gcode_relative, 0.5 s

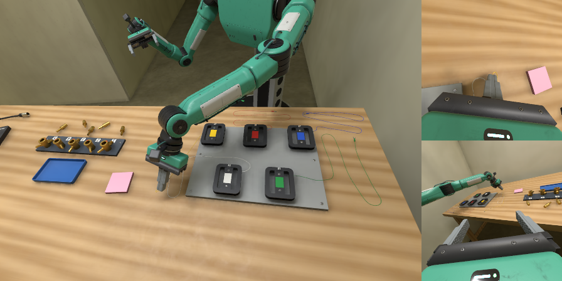R 574 -229 186, 39 91 -16, 90 -41 -14, 110. L 934 338 47, 56 6 -83, 32 -94 15, 0. Camera 1004 724 586, -40 -55 -74, -71 70 -13

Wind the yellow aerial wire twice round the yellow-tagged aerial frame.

T1 G91 G1 X-0.1 Y0.1 Z0.0
T2 G91 G1 X-54.9 Y94.6 Z-3.1 A-4.2 B11.2 C12.4 S1.0
